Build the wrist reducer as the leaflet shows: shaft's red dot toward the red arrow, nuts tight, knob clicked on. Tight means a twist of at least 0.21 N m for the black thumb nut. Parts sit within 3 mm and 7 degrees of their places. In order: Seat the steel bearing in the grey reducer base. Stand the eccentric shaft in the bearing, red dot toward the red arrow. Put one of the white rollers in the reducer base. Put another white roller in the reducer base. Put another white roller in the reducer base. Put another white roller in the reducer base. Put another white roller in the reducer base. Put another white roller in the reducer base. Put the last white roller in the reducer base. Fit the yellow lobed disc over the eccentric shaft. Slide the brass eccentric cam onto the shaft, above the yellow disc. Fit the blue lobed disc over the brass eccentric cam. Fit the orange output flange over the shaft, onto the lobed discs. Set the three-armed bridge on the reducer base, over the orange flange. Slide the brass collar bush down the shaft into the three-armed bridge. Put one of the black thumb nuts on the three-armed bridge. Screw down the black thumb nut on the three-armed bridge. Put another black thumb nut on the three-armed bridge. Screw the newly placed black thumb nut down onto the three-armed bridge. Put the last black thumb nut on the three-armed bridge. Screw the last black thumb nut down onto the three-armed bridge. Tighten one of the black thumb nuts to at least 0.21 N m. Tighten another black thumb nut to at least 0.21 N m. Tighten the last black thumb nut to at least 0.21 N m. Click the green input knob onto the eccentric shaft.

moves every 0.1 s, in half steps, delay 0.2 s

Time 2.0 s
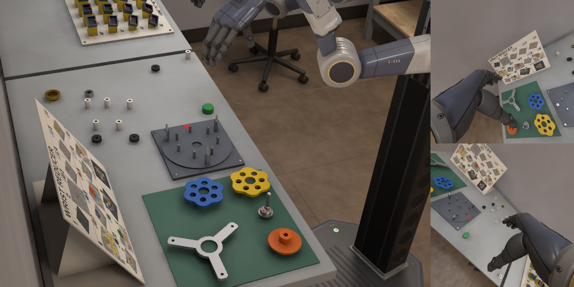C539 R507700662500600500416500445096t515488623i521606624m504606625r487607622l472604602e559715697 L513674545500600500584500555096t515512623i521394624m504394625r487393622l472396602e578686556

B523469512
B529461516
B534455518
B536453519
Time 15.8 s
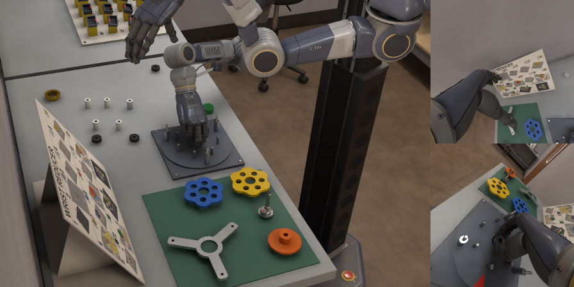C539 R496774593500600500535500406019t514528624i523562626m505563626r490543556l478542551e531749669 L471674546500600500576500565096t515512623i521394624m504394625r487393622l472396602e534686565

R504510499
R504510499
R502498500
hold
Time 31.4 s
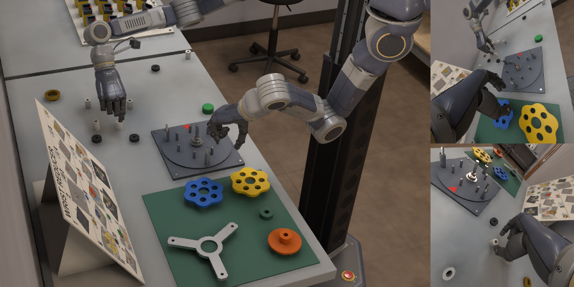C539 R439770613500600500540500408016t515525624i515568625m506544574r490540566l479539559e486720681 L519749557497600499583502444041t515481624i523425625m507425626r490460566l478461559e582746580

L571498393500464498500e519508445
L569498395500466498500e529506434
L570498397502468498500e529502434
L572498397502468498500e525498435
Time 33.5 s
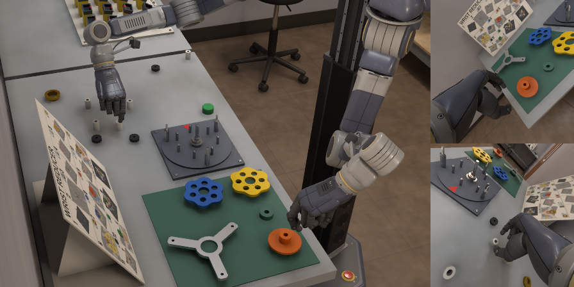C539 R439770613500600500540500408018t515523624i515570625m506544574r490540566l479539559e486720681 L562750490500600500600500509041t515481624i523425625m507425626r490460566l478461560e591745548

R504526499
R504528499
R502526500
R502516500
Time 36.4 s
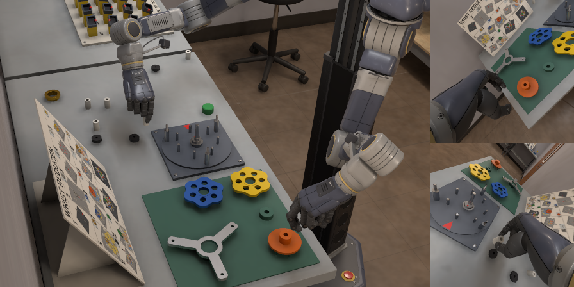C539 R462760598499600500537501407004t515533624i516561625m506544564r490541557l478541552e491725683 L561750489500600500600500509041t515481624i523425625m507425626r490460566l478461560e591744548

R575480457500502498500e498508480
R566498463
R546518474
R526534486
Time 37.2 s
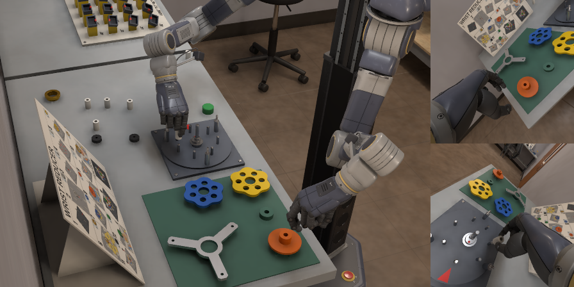C539 R484762585500600500535500406004t515533624i516561625m506545563r490543556l478542551e494730678 L561750489500600500600500509041t515481624i523425625m507425626r490460566l478461560e591745548

hold
hold
Rt502511497
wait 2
R500498502
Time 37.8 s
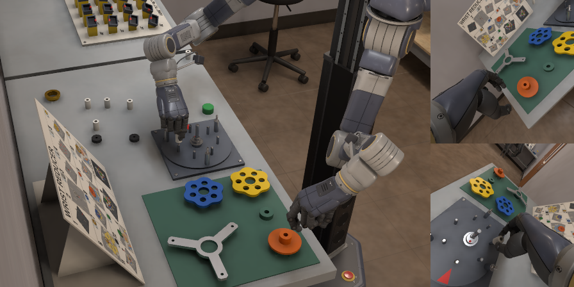C539 R484763585500600500535500406004t515533624i516561625m506545563r490543556l478542551e496731678 L561750489500600500600500509041t515481624i523425625m507425626r490460566l478461560e591745548

hold
R500500502500502500500
hold
hold
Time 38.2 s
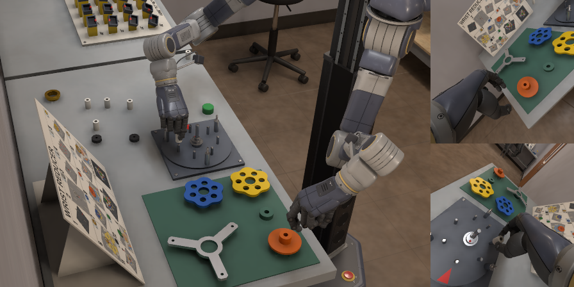C539 R483763585500600500535500406004t516533624i516561625m506545563r490543556l478542551e495731678 L561750489500600500600500509041t515481624i523425625m507425626r490460566l478461560e591745548

R502502502498500500500
R502504502496500501500
R500506502
R500508502
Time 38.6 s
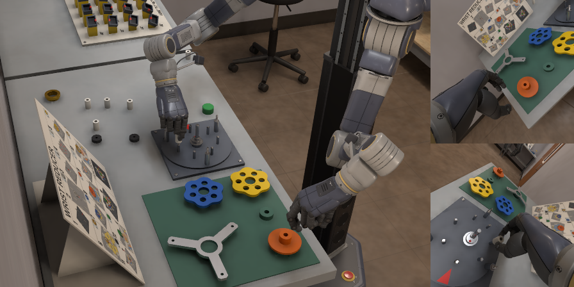C539 R483764585500600499534499406004t516533624i516561625m506545563r490543556l478542551e496732678 L561750489500600500600500509041t515481624i523425625m507425626r490460566l478461560e591745548

R502510502
R502510502
R500510502
R500508502
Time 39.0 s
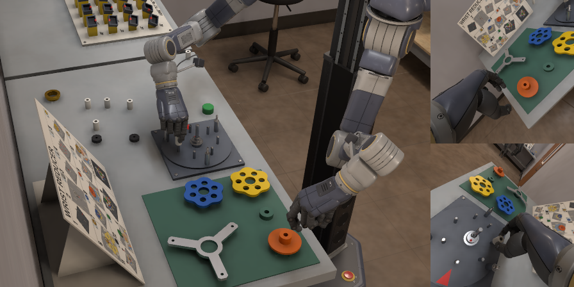C539 R483766585500600499535499406004t516533624i516561625m506545563r490543556l478542551e498733679 L561750489500600500600500509041t515481624i523425625m507425626r490460566l478461560e591745548

R500508502
R502508502
R502508502
R500510502
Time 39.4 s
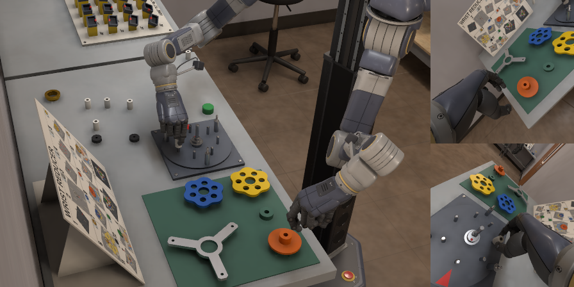C539 R483768585500600499534499406004t516534624i516561625m506545563r490543556l478542551e499734679 L561750489500600500600500509041t515481624i523425625m507425626r490460566l478461560e591745548

R500510502e496496501
R502508502
R500508502
R500510502
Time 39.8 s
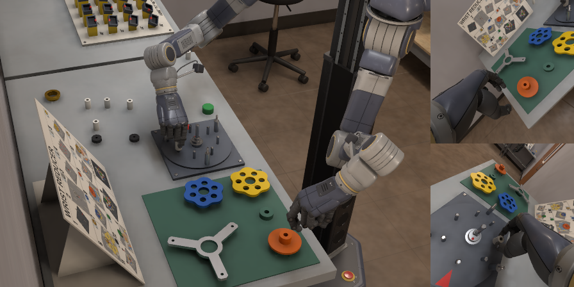C539 R483770585500600499535499406004t516534624i516561625m506545563r490543556l478542551e499734679 L561750489500600500600500509041t515481624i523425625m507425626r490460566l478461560e591744548

R502510502
R502508502
hold
hold
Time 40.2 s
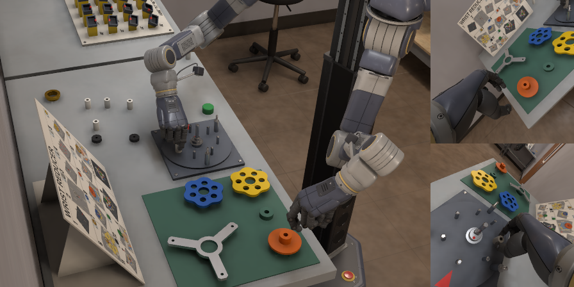C539 R483773585500600499535499406004t516534624i516561626m506545563r490543556l478542551e500734679 L562750489500600500600500509041t515481624i523425625m507425626r490460566l478461560e591744548

Rt501508498i500492498
R500498502t500503499i500497499
Rt500499500i500501500
Rt500498500i501502500
R502498502t500497500i500503500
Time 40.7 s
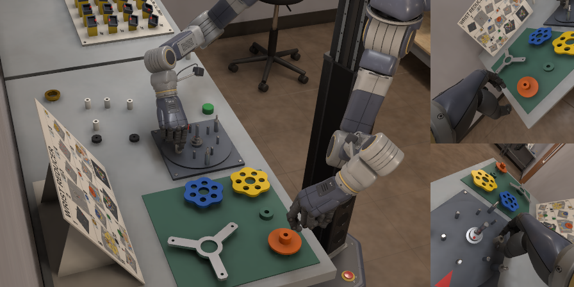C539 R483773585500600499535499406005t516533624i515562626m506545563r490543556l478542551e500734679 L562750489500600500600500509041t515481624i523425625m507425626r490460566l478461560e591744548

R502492502t500496500i500504500
R500468502t500492500i500506500m500498503r500500503l500498504
R497442507i499505500m500500506r500499504l500499503
R485420524t499496500m500500506r500498507l501498506
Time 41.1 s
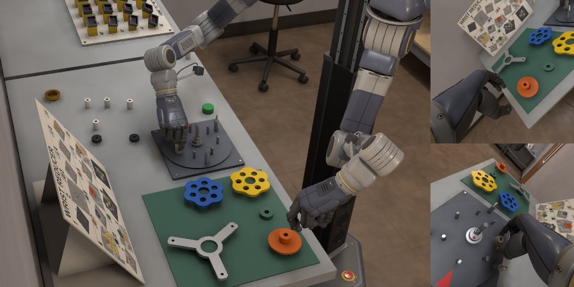C539 R483771585500600499534499406011t516529624i516566626m506545563r490543556l478542551e500734679 L561750489500600500600500509041t515481624i523425625m507425626r490460566l478461560e591744548

R469412548500502500500m500500506r500499504l501500503
R447444577500504500500m500500502r500501503l500500503e493472544
R429488599502506500500m500500502r500500502l500500502e516482554
R423516609502508500500m500500502e529492549
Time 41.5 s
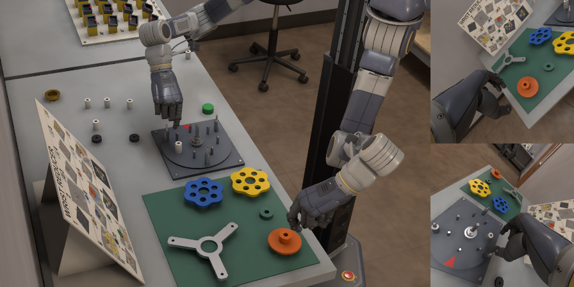C539 R478755592499600498533499406018t515524624i515570626m506544571r490541563l478540557e495729682 L561750489500600500600500509041t515481624i523425625m507425626r490460566l478461560e591744548

R423528609502508500500e529496541
R425532606502508500500m500500502r500500501l501500501e521492532
R424532604502508500500m500500502e512488526
R428530601500506500500r500499501e503484522
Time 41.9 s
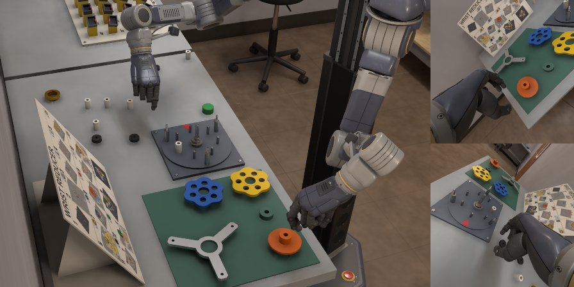C539 R461759616500600499528500404018t515523624i515570626m506544573r490541564l478540558e501727693 L561750490500600500600500509041t515481624i523425625m507425626r490460566l478461560e591745547

R434530594500504500500l500499501e495484515
R455534565502504502500e495492505
R478536531e498500498
R494524511
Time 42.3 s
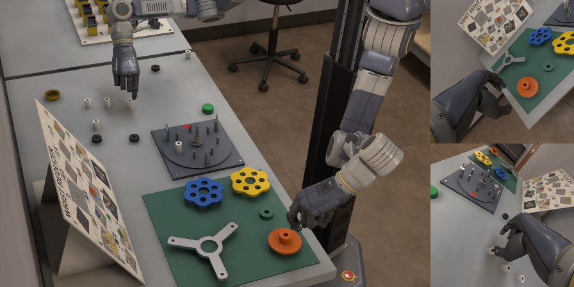C539 R446766638500600499523499403018t515523624i515570626m506544574r490540566l479539560e503724698 L561750490500600500600500509041t515481624i523425625m507425626r490460566l478461560e591745547

hold
hold
hold
R502498500
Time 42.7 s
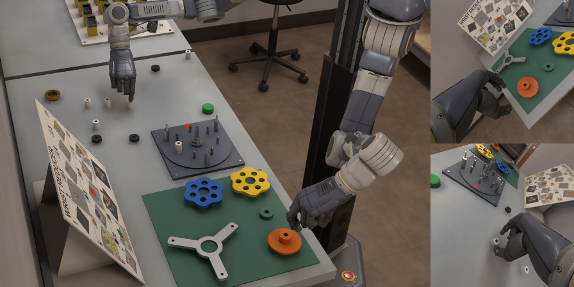C539 R444770640500600500523500403018t515523624i515570626m506544574r490540566l478539560e503724698 L561750490500600500600500509041t515481624i523425625m507425626r490460566l478461560e591745547

hold
R502498498
hold
hold
hold
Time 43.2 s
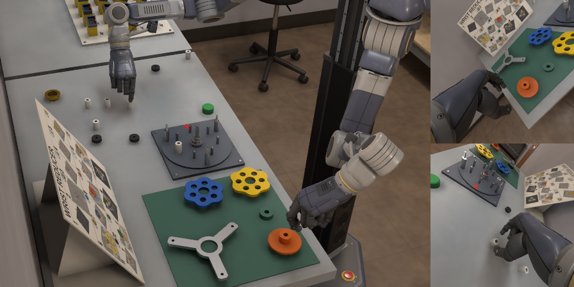C539 R444770640500600500523500403018t515523624i515570626m506544574r490540566l478539560e503724698 L561750490500600500600500509041t515481624i523425625m507425626r490460566l478461560e591745547

R502512500
R502524500
R502528500
R502526500
R504516499
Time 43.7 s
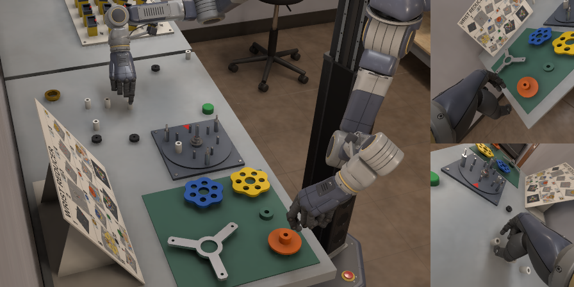C539 R444773640500600500523500403018t515523624i515570626m506544574r490540566l478539560e503725697 L561750490500600500600500509041t515481624i523425625m507425626r490460566l478461560e591745547

R502504502500500500500
R502498502
hold
Rt500504500i500495500
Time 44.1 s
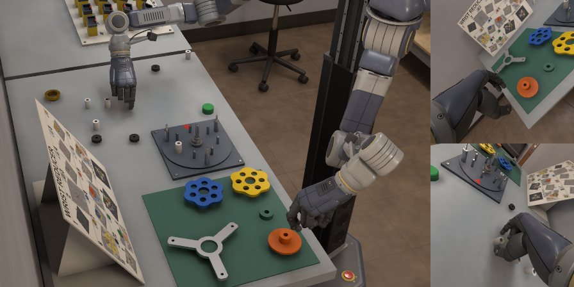C539 R444777640500600500523500403018t515523624i515570626m506544574r490540566l478539560e503727696 L561750490500600500600500509041t515481624i523425625m507425626r490460566l478461560e591745547

Rt500505500i500494500
Rt500505500i500493500
Rt500504500i500493500
Rt500504500i501493500
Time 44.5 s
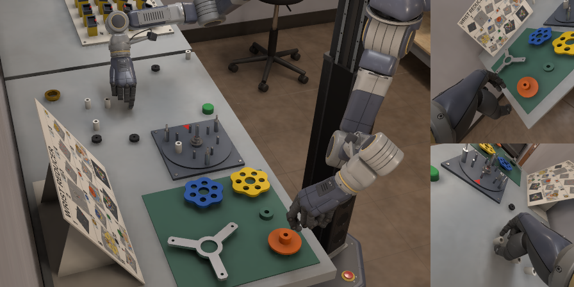C539 R444777640500600500523500403012t515527624i515566626m506544574r490540566l478539560e503727696 L561750490500600500600500509041t515481624i523425625m507425626r490460566l478461560e591745547

Rt500504500i501493500
Rt500501500i500497499
Rt501505498i501493497m500500499l501500499
Rt501510497i502490496m500500497r500500497l501500497
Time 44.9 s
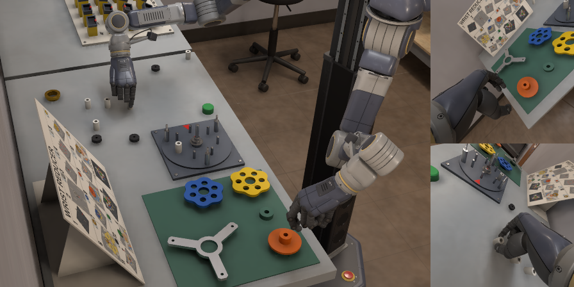C539 R444777640500600500523500403007t515530625i516560627m506544574r490540566l478539560e503726696 L561750490500600500600500509041t515481624i523425625m507425626r490460566l478461560e591745547

Rt501513496i502489496
R502494500m500500497r500500497l501500497
R507476496m500500497r500500497l501501497
R516458490500498500500m500500497
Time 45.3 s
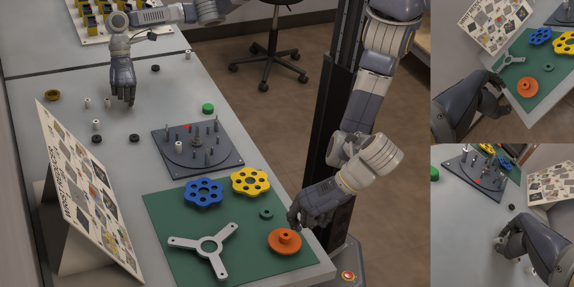C539 R444777640500600500523500403005t515531624i516558625m507544572r490540563l479539557e503726696 L561750490500600500600500509041t515481624i523425625m507425626r490460566l478461560e591745547

R542458475500494500500t502511497m500500497r500500497l500500498e510498508
R568466457500488500500m500500497r500501497l500500498e520508506
R582474445500486500500e522516499
R586478445500484498500m500500497r500501498l500501498e519518494
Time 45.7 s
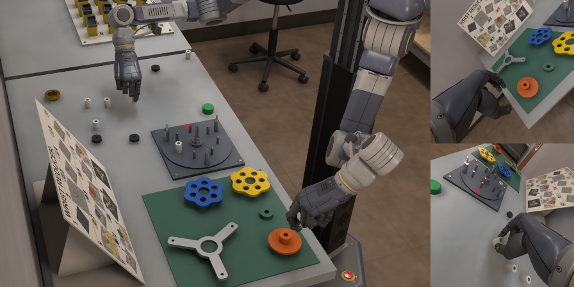C539 R450769635500600500526500403005t515531624i516558625m507544568r490540560l479539554e505726697 L561750490501600500600499509041t515481624i523425625m507425626r490460566l478461560e591744547

R584480445500482498500e512514491
R584480445498482500500t502512497m500500497r500501498l500501499e508514490
R584480445498484500500e505514487
R584480445500484498500e499512484
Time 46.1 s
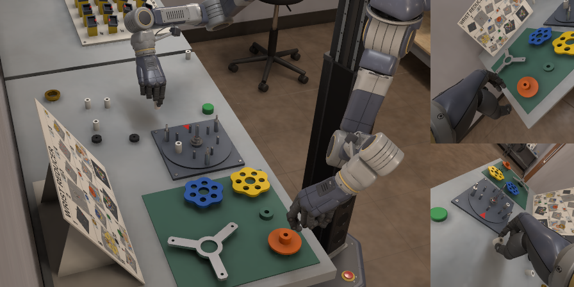C539 R468764623500600500538500408005t515531624i516558625m507544565r490541557l479540552e509729697 L561750490500600500600500509041t515481624i523425625m507425626r490460566l478461560e591744548

R581482448500486498500m500501499r500502499l500501499
R572486454500488500500
R549504469500492500500
R525520484
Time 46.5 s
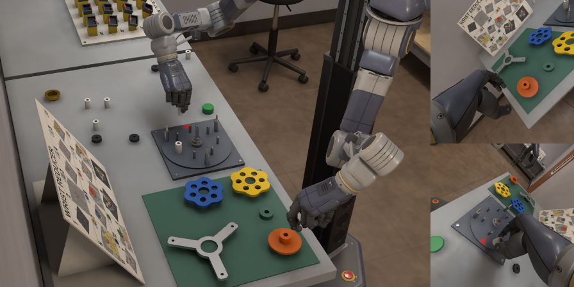C539 R486760610500600500549500413005t515531624i516558625m507545563r490543556l478541551e509732693 L561750490500600500600500509041t515481624i523425625m507425626r490460566l478461560e591745547

R511516496
hold
hold
hold
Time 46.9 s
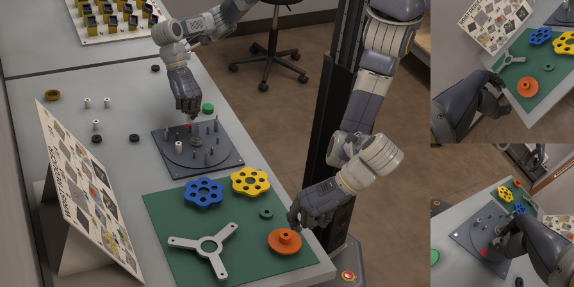C539 R491763607500600500551500414006t515531624i516558625m507545562r490543556l478542551e511735691 L561750489500600500600500509041t515481624i523425625m507425626r490460566l478461560e591745547

hold
hold
R501500504
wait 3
R502502500498500502500
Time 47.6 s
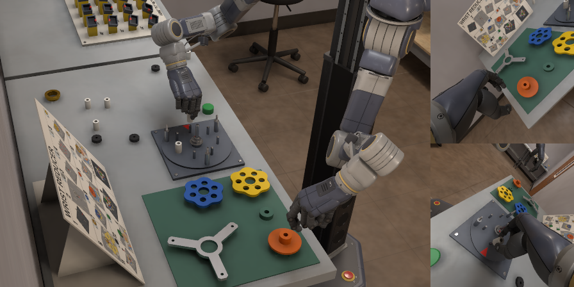C539 R491763607500600500551500414006t515531624i516558625m507545562r490543556l478542551e511735691 L561750490500600500600500509041t515481624i523425625m507425626r490460566l478461560e591745547

R503504497497500505500
R503506497
R504508499
R502510502
R500510502
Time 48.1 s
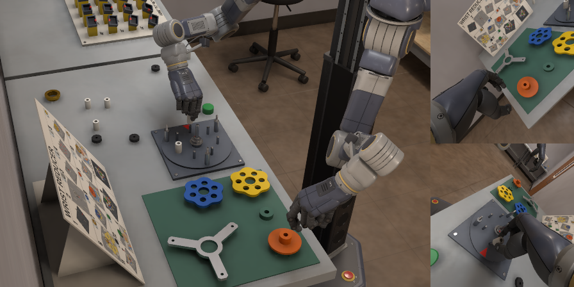C539 R491764607498600499551500414006t515531624i516558625m507545562r490543556l478542551e512735691 L561750490500600500600500509041t515481624i523425625m507425626r490460566l478461560e591745547

R500510502
R502508502t503512497i501490497
R502508500
R502510500
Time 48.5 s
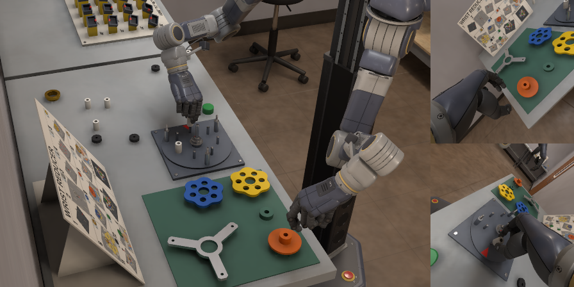C539 R491766607498600499551500414006t515531624i516558625m507545562r490543556l478542551e514736691 L561750490500600500600500509041t515481624i523425625m507425626r490460566l478461560e591745547

R502510502
R500508502
R500508502
R502510502t500510497i502488496
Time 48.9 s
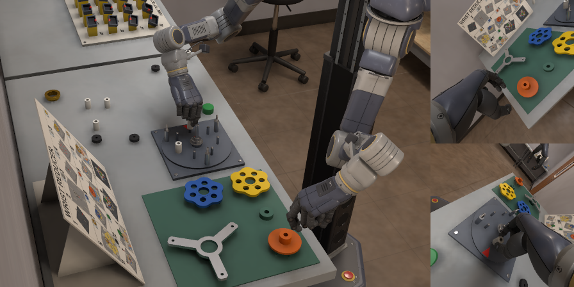C539 R491769607498600499551500414005t517532624i516559626m507545562r490543556l478542551e515736691 L561750489500600500600500509041t515481624i523425625m507425626r490460566l478461560e591745547

R502510502
R502508502
R502508500
R502510500
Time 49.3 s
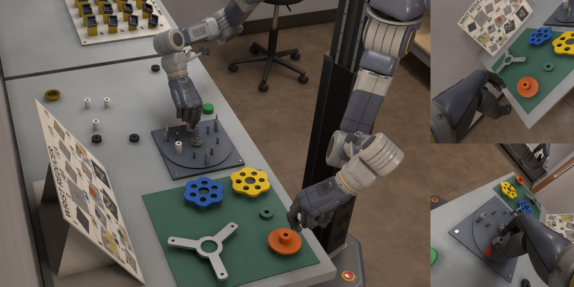C539 R491771607498600499551500414005t516532624i516559626m507545562r490543556l478542551e516737691 L561750490500600500600500509041t515481624i523425625m507425626r490460566l478461560e591745547

hold
R502502502
hold
hold
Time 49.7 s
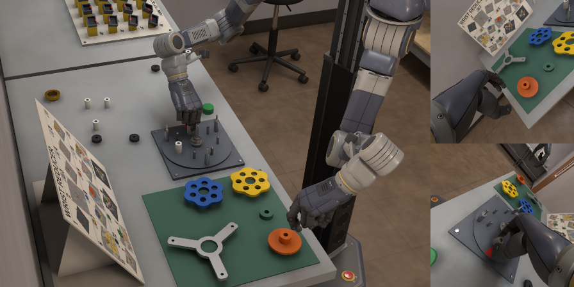C539 R491773607498600499551500414006t516531624i516559626m507545562r490543556l478542551e516737691 L561750490500600500600500509041t515481624i523425625m507425626r490460566l478461560e591745547

Rt501508498i501492498
R500498502t500503499i500497499
Rt500499500i500501500
Rt500498500i500502500
R502498502t500497500i500503500
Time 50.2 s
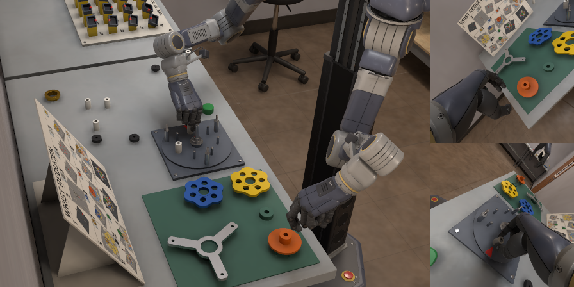C539 R491773607498600499551500414006t516531624i516559626m507545562r490543556l478542551e516737691 L561750490500600500600500509041t515481624i523425625m507425626r490460566l478461560e591745547

R502492502t500496500i499504500
R498472500t500493500i499509500m500499505r500498504l500498504
R490452502t500496500m500499504l500499503
R456450505500504500500m500499507r500498507l501498506e451476500
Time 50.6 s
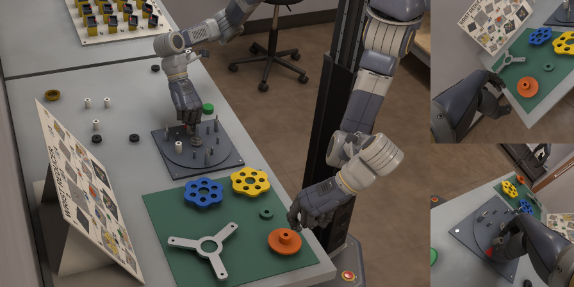C539 R491772607498600499551500414011t516527624i515563626m507545562r490543556l478542551e516737691 L561750490500600500600500509041t515481624i523425625m507425626r490460566l478461560e591745547

R418460507500510500500m499500504r500500504l501500503e436466497
R391480507500512500500m499501504r500500502l500500503
R379500508500514498500m500500502r500500502l500500502
R375508509500518498500m500500502
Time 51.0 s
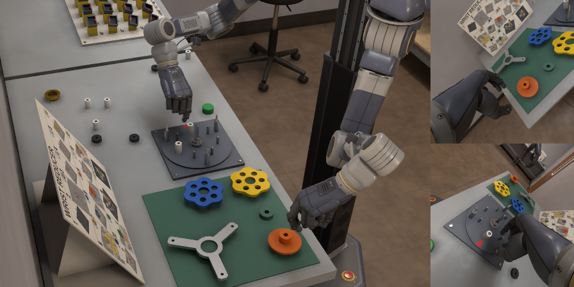C539 R481762608498600499547500412019t515523624i515571626m507544569r490541562l479540556e506732691 L562750489500600500600500509041t515481624i523425625m507425626r490460566l478461560e591745547

R375510510500518500500m500500502r500500502
R375510510500518500500m500500502r500500502l500500501e443460473
R375510510500518500500m500500502e441456466
R379510510500516502500e444456457
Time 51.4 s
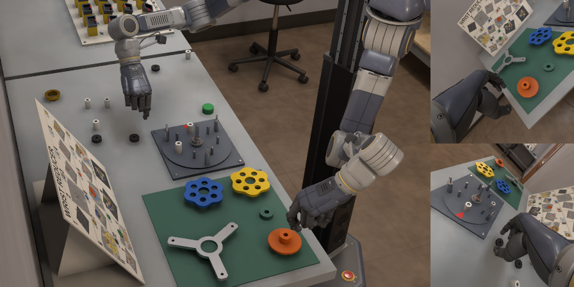C539 R454763609500600499537499407019t515523624i515571626m506544572r490541564l478540558e494725686 L561750490500600500600500509041t515481624i523425625m507425626r490460566l478461560e591745547

R391512509500512502500m500500501
R428522505500508502500
R466530503
R491520504
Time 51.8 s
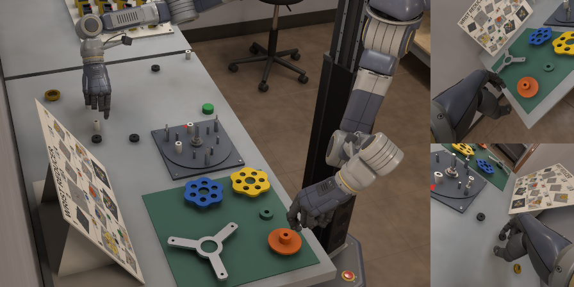C539 R427766611501600499525499403019t515523624i515571626m506544574r490541566l478540559e481716677 L561750490500600500600500509041t515481624i523425625m507425626r490460566l478461560e591744548

R501506504
hold
R502500502
R502502500
